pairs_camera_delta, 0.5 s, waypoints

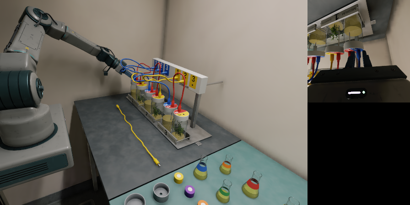R -141 -169 1099, 73 53 44, -22 -43 87, 21. Base. Camera 495, 6 -90 -43

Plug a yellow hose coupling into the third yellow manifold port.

position x=-65 y=+18 z=-34 rotation rx=-7.4 ry=-13.3 rz=-9.4 | base forward=+0 left=+0 turn_left=+0.0
